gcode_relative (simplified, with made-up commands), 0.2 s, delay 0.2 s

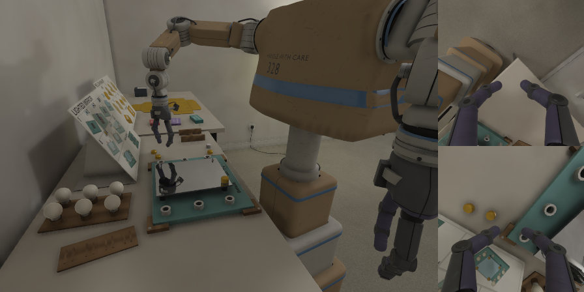R 368 -355 89, 0 1 -100, -40 92 1, 35, tips 0 -27 146, 0 25 146. L 240 377 171, 0 0 -100, 79 61 0, 30, tips 0 24 146, 0 -23 147. Base. Camera 545 479 425, -41 -82 -39, -90 45 1

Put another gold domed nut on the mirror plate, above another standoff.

T1 G91 G1 X2.7 Y-7.9 Z-11.6 A-0.3 B0.4 C3.5 S35.3
T2 G91 G1 X0.0 Y0.0 Z0.0 A0.0 B0.0 C0.0 S29.8
